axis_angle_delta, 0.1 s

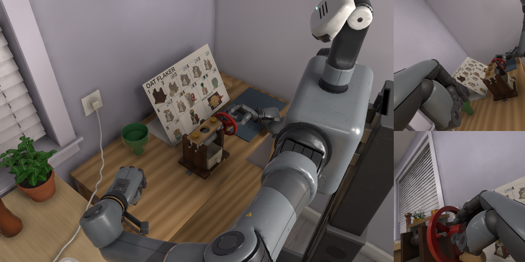R 388 -267 125, 41 90 -18, 68 -17 71, 14, tips 16 33 122, 25 63 124, 6 64 124, -14 43 56. L 444 288 322, 13 -51 -85, -21 82 -53, 0, tips 23 -44 80, 24 -48 124, 6 -44 75, -13 -40 67. Base. Camera 57 745 1090, 31 -65 -69, -90 -43 0

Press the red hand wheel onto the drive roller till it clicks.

right position: 0.0 0.7 -0.1; rotation: 0.91 -0.02 -0.41 1.2; gripper: 0.0; thumb: 0.7 3.9 -2.2; index: -0.2 -2.2 -1.0; middle: 0.0 -2.2 -1.2; ring: 0.0 0.0 0.0
left position: 0.1 -0.1 0.0; thumb: 0.0 -0.1 0.0; index: 0.0 0.1 0.0; middle: 0.0 0.1 0.0; ring: 0.0 0.1 -0.1
base: 0.0 0.0 0.0
